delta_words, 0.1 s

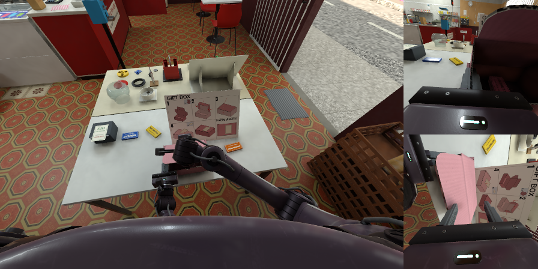R -63 553 313, -9 85 53, -14 -53 84, 62. L -182 684 314, -17 10 98, 99 0 17, 2. Base. Head 0 55. Camera 795, 0 82 57, 100 0 0

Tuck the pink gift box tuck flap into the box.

R right 1 down 20 near 6 tipaway 2 open 1 L up 1 away 1 tipaway 0 close 2 B500500500 E500500
